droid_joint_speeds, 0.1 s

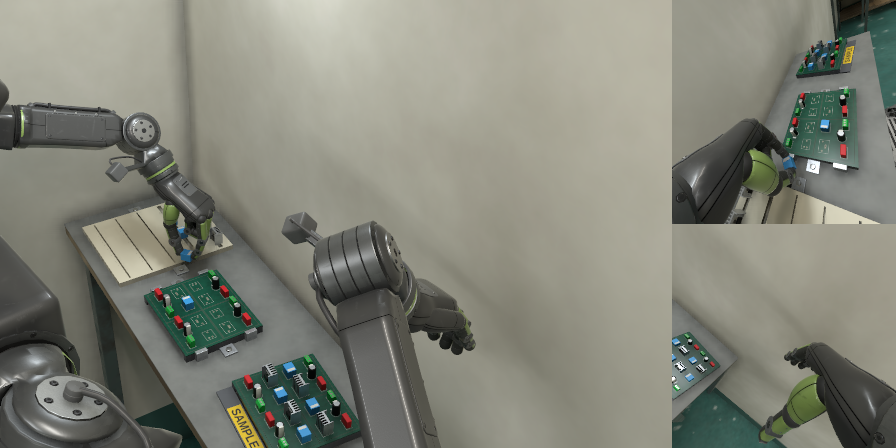R joints 65 66 -38 131 -111 98 -127, 411 -268 309, 0 0 -100, 100 0 0, 96, tips 15 -12 123, 21 106 124, 4 106 125, -13 107 122, -28 104 102. L joints 65 58 -81 73 118 -57 -57, 502 308 58, -13 -7 -99, -50 87 0, 6, tips 15 -32 124, 16 -60 125, 7 -45 63, -10 -42 56, -22 -41 51. Torso joints 450. Base. Camera -88 -646 940, 57 57 -59, 73 -68 6

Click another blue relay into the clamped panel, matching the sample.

[0.00, 0.00, 0.00, 0.01, 0.00, 0.00, 0.01, 0.00, 0.000, 0.000, 0.000, 0.000, 0.000, 0.000, 0.000, 0.000, 0.000, 0.000, 0.000, 0.000, 0.000, 0.000, 0.000, 0.09, -0.54, 0.03, -0.37, -0.11, -0.90, -1.09, 1.00, 0.000, 0.000, 0.000, 0.000, 0.000, 0.000, 0.000, 0.000, 0.000, 0.000, 0.000, 0.000, 0.000, 0.000, 0.000, 0.000, 0.000, 0.000, 0.00]
